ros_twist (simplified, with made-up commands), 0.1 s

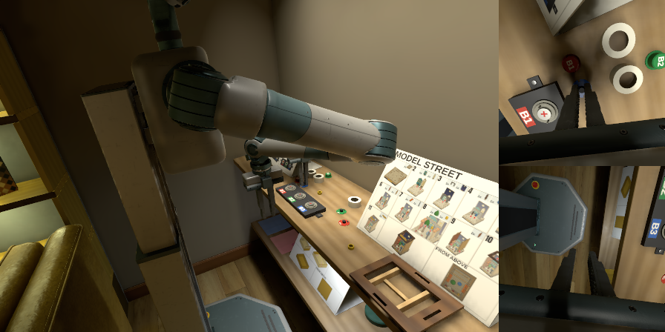R 248 2 93, 0 0 -100, 100 0 0, 24. L 516 260 17, 0 0 -100, 99 -13 0, 11. Base. Camera 21 -786 652, 21 89 -41, 95 -29 -14

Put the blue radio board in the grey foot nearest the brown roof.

right_twist: {linear: {x: 0.000, y: 0.000, z: 0.000}, angular: {x: 0.00, y: 0.00, z: 0.00}}
right_gripper: {position: 0.024}
left_twist: {linear: {x: 0.002, y: -0.012, z: 0.109}, angular: {x: 0.00, y: 0.00, z: 0.00}}
left_gripper: {position: 0.000}
cmd_vel: {linear: {x: 0.000, y: 0.000}, angular: {z: 0.00}}
